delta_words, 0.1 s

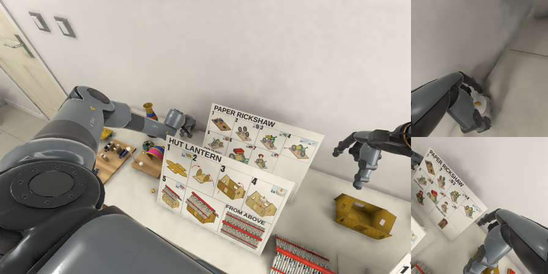R 363 380 235, -5 98 -20, 23 20 95, 61, tips 17 -6 124, 28 99 125, 6 44 75, -13 40 67. L -104 688 648, -25 95 16, -56 -1 -83, 36, tips 16 -11 123, 27 -83 125, 6 -44 75, -13 -40 66. Base. Head 29 49. Camera 709, 0 75 66, 100 0 0

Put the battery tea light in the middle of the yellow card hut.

R right 0 close 1t500501500i500500500m500500500r500500500 L right 0 close 5t501494500i500505500m500500500r500500500 B500500500 E499500
